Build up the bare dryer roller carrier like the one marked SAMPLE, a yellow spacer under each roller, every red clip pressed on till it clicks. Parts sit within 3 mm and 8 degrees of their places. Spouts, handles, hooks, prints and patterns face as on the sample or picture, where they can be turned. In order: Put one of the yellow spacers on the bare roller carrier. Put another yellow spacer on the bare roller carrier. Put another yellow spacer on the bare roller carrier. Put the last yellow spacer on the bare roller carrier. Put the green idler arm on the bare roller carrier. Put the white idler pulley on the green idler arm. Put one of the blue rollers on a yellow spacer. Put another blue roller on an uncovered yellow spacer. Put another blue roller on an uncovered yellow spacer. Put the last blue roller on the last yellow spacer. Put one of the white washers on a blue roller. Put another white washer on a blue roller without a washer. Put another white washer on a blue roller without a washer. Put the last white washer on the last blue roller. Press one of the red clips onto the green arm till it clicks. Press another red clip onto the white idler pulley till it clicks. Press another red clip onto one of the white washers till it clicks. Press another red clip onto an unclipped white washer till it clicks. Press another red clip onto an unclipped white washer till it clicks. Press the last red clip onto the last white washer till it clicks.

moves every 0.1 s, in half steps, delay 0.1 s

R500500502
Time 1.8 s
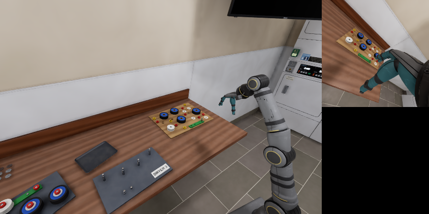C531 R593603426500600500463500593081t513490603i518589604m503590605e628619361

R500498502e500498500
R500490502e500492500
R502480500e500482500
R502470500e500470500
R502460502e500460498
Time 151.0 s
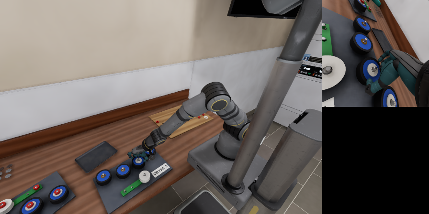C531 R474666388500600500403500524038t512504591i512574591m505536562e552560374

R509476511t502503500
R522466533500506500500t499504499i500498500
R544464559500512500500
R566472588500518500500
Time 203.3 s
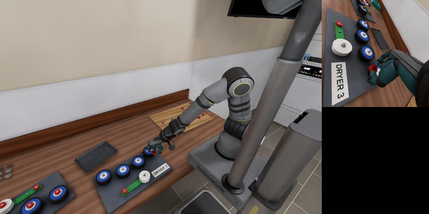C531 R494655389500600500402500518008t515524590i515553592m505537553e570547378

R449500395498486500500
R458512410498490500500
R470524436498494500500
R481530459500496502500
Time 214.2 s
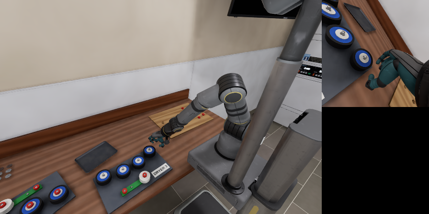C531 R500660413500600500415500553023t513515590i514564591m506537562e564551374

R572504624500518500500e491492555
R572504624502518500500e489496557
R572504624502518500500e488498561
R574504626500518500500e490500567
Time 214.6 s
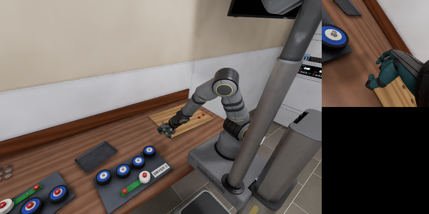C531 R511660434500600500421500562023t513515590i514564591m506537562e562550384

R572504626500518500500e490504571
R572504626500518500500e492508571
R572502624500518500500e492512571
R574502626500518500500
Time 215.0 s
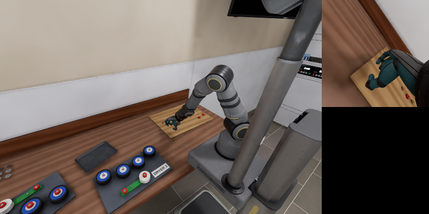C531 R523661455500600500428500569023t513515590i514564591m506537562e561550396

R574504626500518498500
R574504626502516498500
R572504624502516500500
R572502624502514500500e490536573
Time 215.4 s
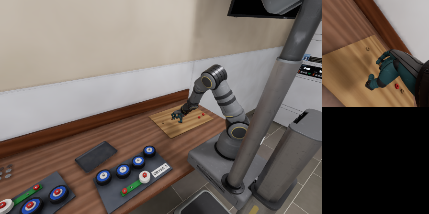C531 R535662476500600500435500576023t513515590i514564591m506537562e559553408

R572504624500514500500e493542575
R572504624500512500500e495548576
R572510622500512500500e501554578
R567516616500510500500
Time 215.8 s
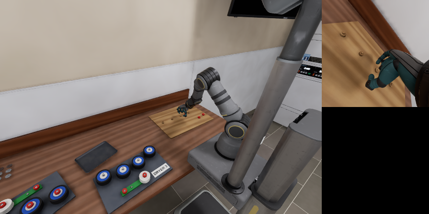C531 R547663497500600499441500581023t513515590i514564591m506537562e558560421

R556530597
R543542574502504500500
R525548543
R513546521502502500500
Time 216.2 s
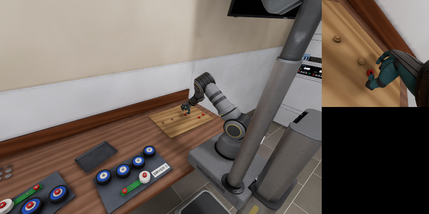C531 R556668513500600499444501583023t513515590i514564591m506537562e559570433

R504530508
hold
hold
hold
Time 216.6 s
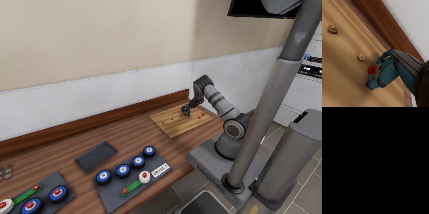C531 R557673515500600500445500584023t513515590i514564591m506537562e559575437

hold
R500500500
R502502500t501505500i500495500
R502508498
R504510498i500495500
Rt500503500i500495500
Ri500495500
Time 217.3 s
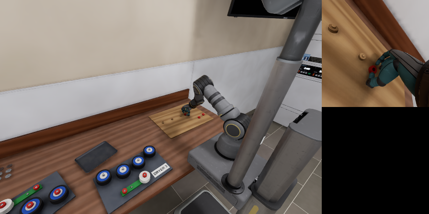C531 R557674514500600500445500584016t514519591i514559591m506537562e559575438

Rt500502500i500495500
Rt501502500i501495500
Rt501503500i501495500
Rt501504500i501495500
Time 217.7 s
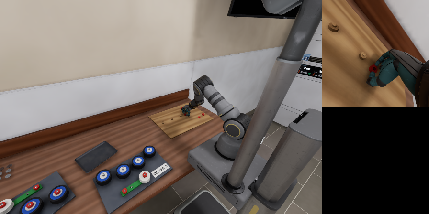C531 R557675514500600500445500584011t514522591i515554591m506537562e559575438

Rt500501499i500499499
R498492500t500503498i500497498m500500498
R498478498t500504498i501496497m500500497
R489462483i501496498
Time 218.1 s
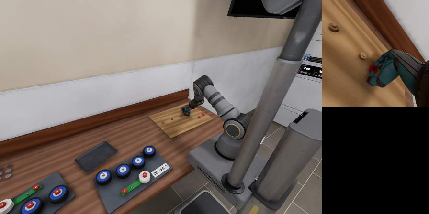C531 R557674514500600500445500583009t515523590i515552591m506537561e559575438

R473448460500496500500t500505498i501494497m500500497
R456446431500492500500e490438436
R438454406500490500500m500500497e489436425
R429468390500486500500e493438418
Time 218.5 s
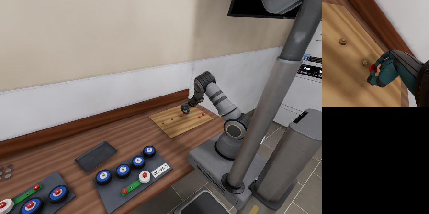C531 R552666507500600500443500582008t515524590i515552591m506537558e559568431

R425478382498484500500e501444420
R423482381498482500500m500500498e507448423
R423482381498480500500e511454425
R423482381498480500500
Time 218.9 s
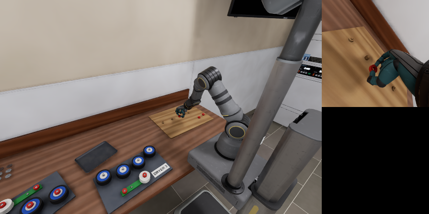C531 R540662487500600500436500577008t515524590i515552591m506537555e558558418

R423484381498478500500m500501498
R423484383498478500500
R425484382500476500500
R425482382500476500500
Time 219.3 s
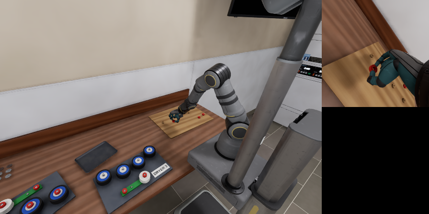C531 R527659467500600500427500568009t515524590i515552591m506538553e562551406

R425482380500476500500
R423482383498478500500
R423482383498478500500
R423482383498480500500
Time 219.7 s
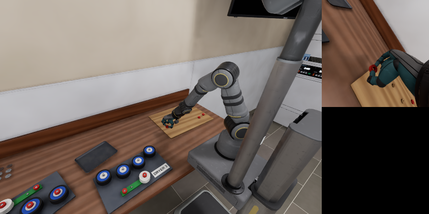C531 R514656447500600500418500557009t515524590i515552591m506538553e567547398

R423482383500480500500
R423484383500482500500
R423484383500482500500
R429492388498484502500
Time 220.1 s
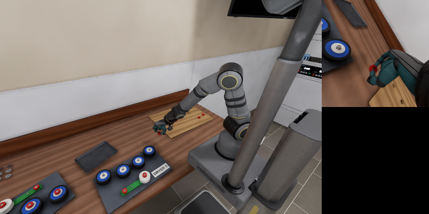C531 R501653427501600501412500548009t515524590i515552591m506538553e568546391

R436502400498488502500
R449516421498492502500
R465526446500494500500
R478532469
